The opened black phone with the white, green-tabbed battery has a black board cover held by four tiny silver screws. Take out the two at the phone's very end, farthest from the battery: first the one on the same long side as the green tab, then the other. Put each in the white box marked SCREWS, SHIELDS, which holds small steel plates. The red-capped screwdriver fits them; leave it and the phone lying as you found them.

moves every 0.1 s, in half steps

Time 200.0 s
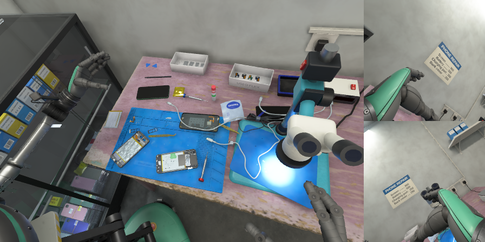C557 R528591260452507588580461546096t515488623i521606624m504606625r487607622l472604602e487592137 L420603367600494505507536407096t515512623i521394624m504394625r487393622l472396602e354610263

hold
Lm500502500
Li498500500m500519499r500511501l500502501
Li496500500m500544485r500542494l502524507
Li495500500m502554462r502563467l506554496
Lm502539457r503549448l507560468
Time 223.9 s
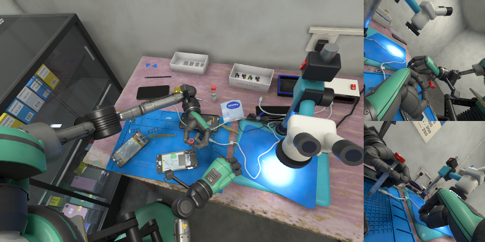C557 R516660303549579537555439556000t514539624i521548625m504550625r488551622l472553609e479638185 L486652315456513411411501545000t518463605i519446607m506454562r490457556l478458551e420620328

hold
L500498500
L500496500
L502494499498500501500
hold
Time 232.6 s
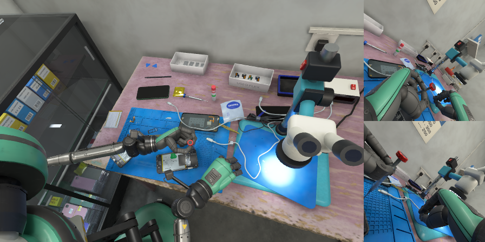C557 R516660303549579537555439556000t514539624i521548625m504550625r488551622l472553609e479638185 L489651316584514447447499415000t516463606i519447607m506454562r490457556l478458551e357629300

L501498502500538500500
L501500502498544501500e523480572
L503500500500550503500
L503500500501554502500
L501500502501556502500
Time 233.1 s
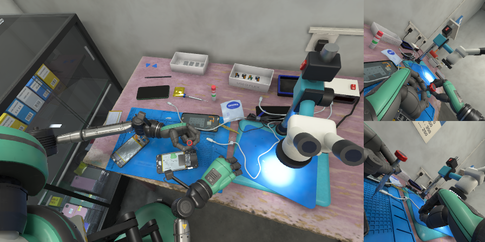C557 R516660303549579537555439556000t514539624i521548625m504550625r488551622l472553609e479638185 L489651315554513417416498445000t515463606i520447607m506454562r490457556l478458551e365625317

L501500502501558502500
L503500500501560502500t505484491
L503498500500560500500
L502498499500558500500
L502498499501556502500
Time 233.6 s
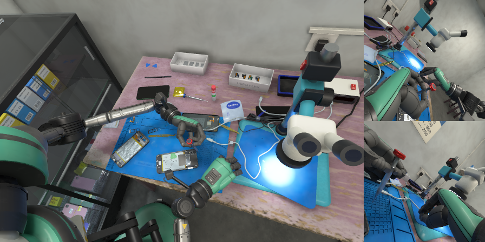C557 R516660303549579537555439556000t514539624i521548625m504550625r488551622l472553609e479638185 L487651314503513401400499497000t516463606i520447607m506454562r490457556l478458551e389624328

L502498499501552502500
L502498499501548502500
L500500497501542502500
L500502497500534500500
L500504497500524500500
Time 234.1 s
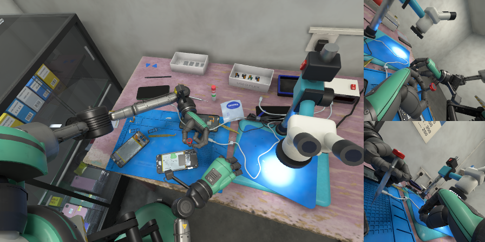C557 R516660303549579537555439556000t514539624i521548625m504550625r488551622l472553609e479638185 L486651314462512408407498538000t516463606i520447607m506454562r490457556l478458551e413621330

L502502499502516499500t505484490i503514491
L500500500502510499500
hold
hold
L498498501503498505500
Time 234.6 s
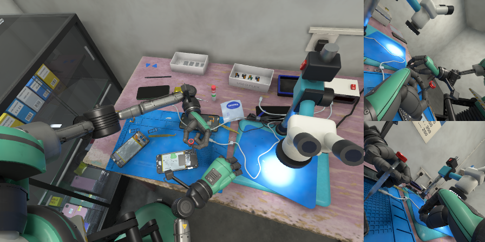C557 R516660303549579537555439556000t514539624i521548625m504550625r488551622l472553609e479638185 L486651314455513412411499545000t518463606i519447607m506454562r490457556l478458551e419620329

L496496501504498509500
L496494501505500511500
L496496501506500513500
L497498502505500511500
L497502502506500508500
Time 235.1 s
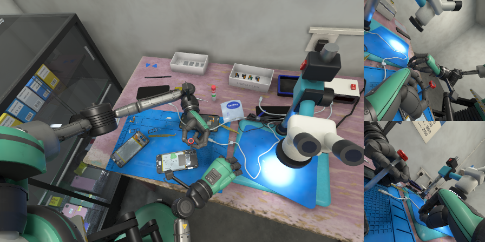C557 R516660303549579537555439556000t514539624i521548625m504550625r488551622l472553609e479638185 L485650315454513412411487545000t518463606i519447607m506454562r490457556l478458551e416619331

L500504500
L500504500
hold
hold
L502498499497500495500
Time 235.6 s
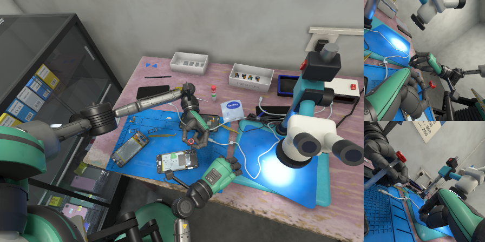C557 R516660303549579537555439556000t514539624i521548625m504550625r488551622l472553609e479638185 L485651315454514412412485545000t518463606i519447607m506454562r490457556l478458551e416619331

L503496498493500490500
L505496497492500486500
L505498497492500486500
L503500498494500492500
L502502499497500495500
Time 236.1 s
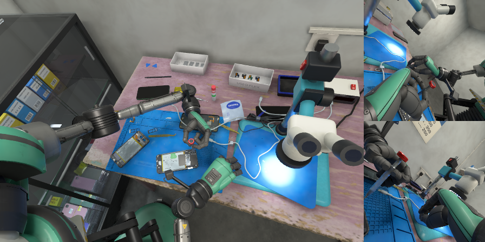C557 R516660303549579537555439556000t514539624i521548625m504550625r488551622l472553609e479638185 L486651314455513412411497545000t518463606i519447607m506454562r490457556l478458551e418620329

hold
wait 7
L500500500
L500502500
L500504500
hold
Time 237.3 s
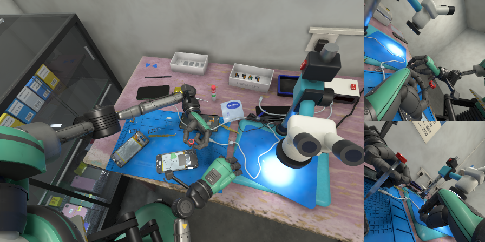C557 R516660303549579537555439556000t514539624i522548625m504550625r488551622l472553609e479638185 L486652314455513411411498545000t519463606i519447607m506454562r490457556l478458551e419620329

L500504500
L499504498
L497506500502500499500
hold
L498506501503500500500
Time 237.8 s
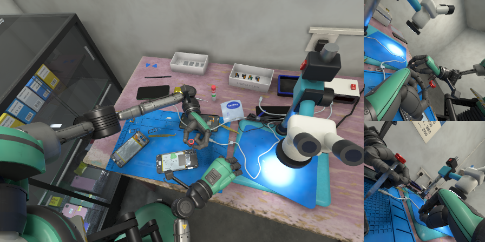C557 R516660303549579537555439556000t514539624i522548625m504550625r488551622l472553609e479638185 L486652314455514411411499545000t519463606i519447607m506454562r490457556l478458551e419620329

hold
hold
L497506500500494500500
L497506500500486500500e466506507
L497506502498478501500t500484491i503514491
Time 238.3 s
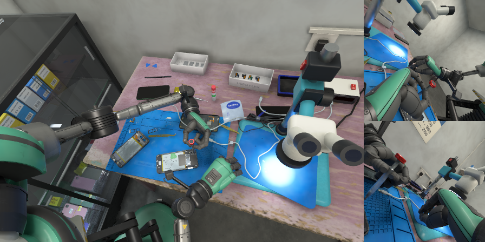C557 R516660303549579537555439556000t514539624i522548625m504550625r488551622l472553609e479638185 L486652314460515410409499540000t520463605i519447607m506454562r490457556l478458551e416620330

L498506501498474501500
L497506500500472503500
L497504500501472502500
L498506501500472500500
Ri500502500 L498506501498472501500
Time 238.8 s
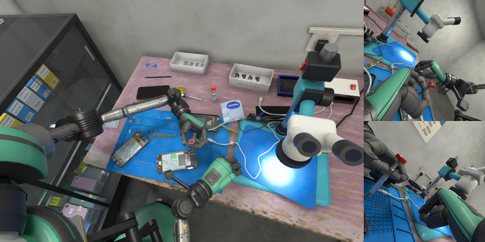C557 R516660303549579537555439556000t514539624i522548625m504550625r488551622l472553609e479638185 L487652314483515403401499517000t519463605i519446607m506454562r490457556l478458551e401623330

L496506501498472501500
L496506501498472501500
L497506500498472501500
L497506500500472500500e447500491
L497506500500472500500
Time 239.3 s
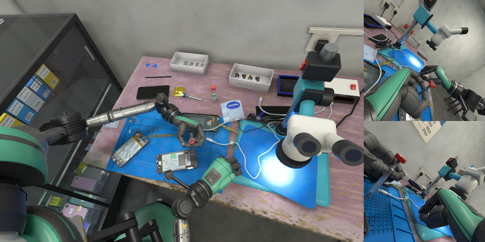C557 R516660303549579537555439556000t514539624i521548625m504550625r488551622l472553609e479638185 L488652314508515401400498491000t519463605i519446607m506454562r490457556l478458551e386624328

L497506500499472498500
L499506498499472498500
L499506498498472501500
L497506500498472501500
L497506500500472500500
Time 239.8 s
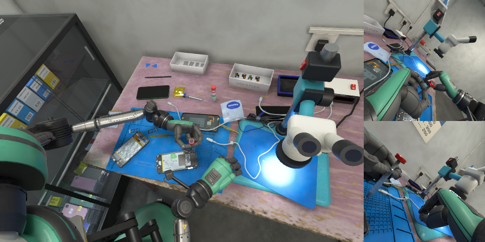C557 R516660303549579537555439556000t514539624i521548625m504550625r488551622l472553609e479638185 L488652315533514407406499466000t519463605i519446607m506454562r490457556l478458551e374624323

L499506498499472498500e462502478
L499506498497472500500
L497506500498472501500
L497504500500470500500
L499504498500470500500
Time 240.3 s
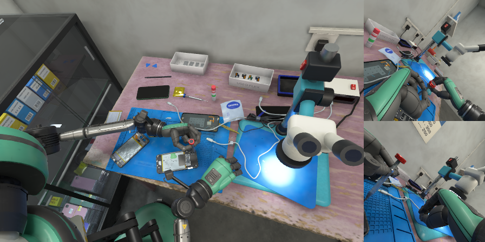C557 R516660303549579537555439556000t514539624i521548625m504550625r488551622l472553609e479638185 L489652315556514419418499443000t518463605i519446607m506454562r490457556l478458551e365625317

L499506498497472500500
L498506501499472498500
L498504501500472500500
L499504498500472500500
L499504498499472498500
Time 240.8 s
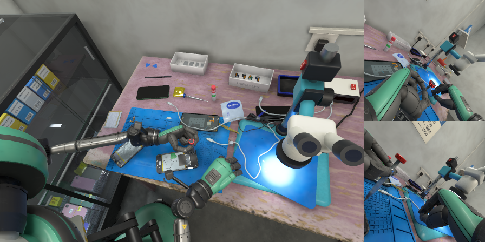C557 R516660303549579537555439556000t514539624i521548625m504550625r488551622l472553609e479638185 L489653316575514436435499424000t518463605i519446607m506454562r490457556l478458551e359628307

L497504500499472498500
L498504501498472501500
L500504500498476501500
L499504498500482500500
L498504501500490500500
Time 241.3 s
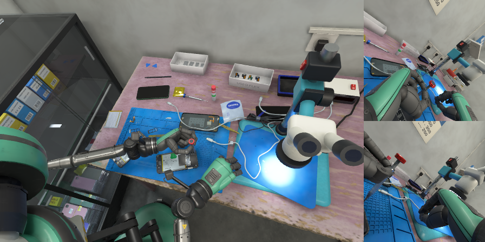C557 R516660303549579537555439556000t514539624i521548625m504550625r488551622l472553609e479638185 L490653316587514454453499412000t518463605i519446607m506454562r490457556l478458551e357631295

L500504500500496500500
hold
hold
L498502501
L498498501
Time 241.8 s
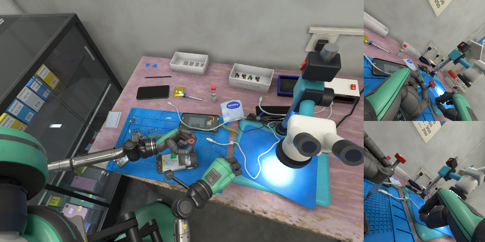C557 R516660303549579537555439556000t514539624i521548625m504550625r488551622l472553609e479638185 L490653316588514455455499411000t518463605i519446607m506454562r490457556l478458551e357631294

L500494500i503515490
L500490500
L500488500500508500500
L500490500500518500500
L500492500500528500500
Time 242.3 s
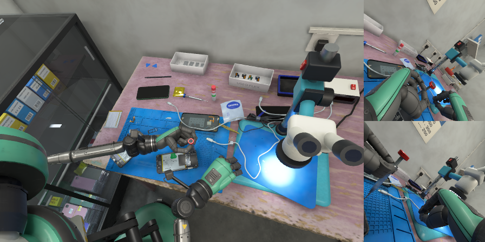C557 R516660303549579537555439556000t514539624i521548625m504550625r488551622l472553609e479638185 L489650316584514447447499415000t517463605i519446608m506454562r490457556l478458551e357629300

L501492502500534500500
L501494502500538500500e516476565
L501498502500538500500
L501500502500538500500
L500500500500538503500
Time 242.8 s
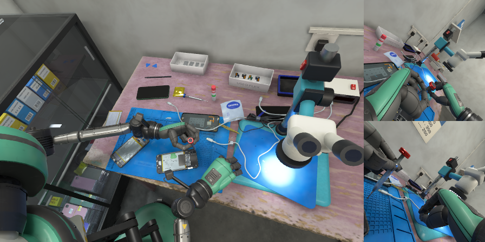C557 R516660303549579537555439556000t514539624i521548625m504550625r488551622l472553609e479638185 L489649315560513421421499439000t517463605i519446608m506454562r490457556l478458551e362624315

L502500499500538503500
L503500500501538502500
L501500502500538500500
L500500500500536500500
L502500499501536502500
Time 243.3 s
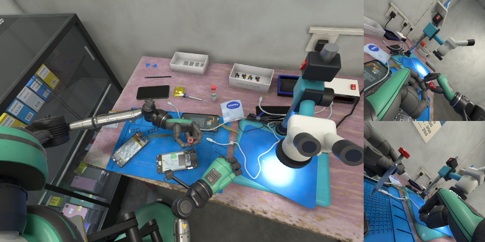C557 R516660303549579537555439556000t514539624i521548625m504550625r488551622l472553609e479638185 L488649315529513405405498470000t517463605i519446608m506454562r490457556l478458551e374623325

L502500499501538502500
L503500500500538500500
L503500500500538500500
L502498499501538502500
L502498499501538502500
